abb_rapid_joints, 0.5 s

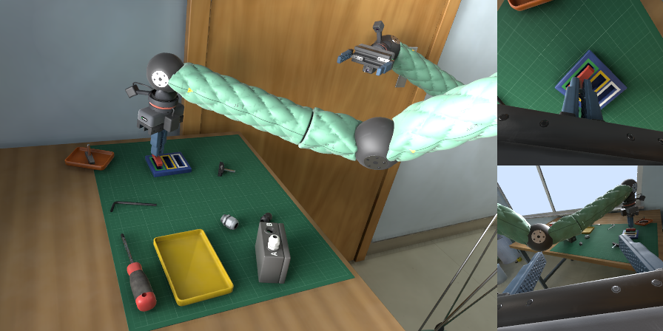R joints 9 33 -14 117 -71 62 -61, 634 -123 1049, 9 99 -7, 100 -9 -1, 110. L joints 44 -9 29 66 -23 -97 155, 956 353 835, 10 -1 -100, -5 -100 0, 6. Torso joints 795. Camera 339 1066 1372, 38 -77 -51, -85 -51 13
T_ROB_R: MoveAbsJ [9.5,32.9,-14.3,116.8,-71.0,62.0,-60.9], vmax, fine, tool0;
T_ROB_R: g_MoveTo 110.0;
T_ROB_L: MoveAbsJ [43.5,-8.7,29.2,66.1,-23.4,-96.6,154.7], vmax, fine, tool0;
T_ROB_L: g_MoveTo 5.5;
Set_torso [795.3];

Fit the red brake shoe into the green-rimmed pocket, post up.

T_ROB_L: MoveAbsJ [43.4,-8.7,29.3,65.8,-23.4,-96.3,154.7], vmax, fine, tool0;
T_ROB_L: g_MoveTo 0.0;
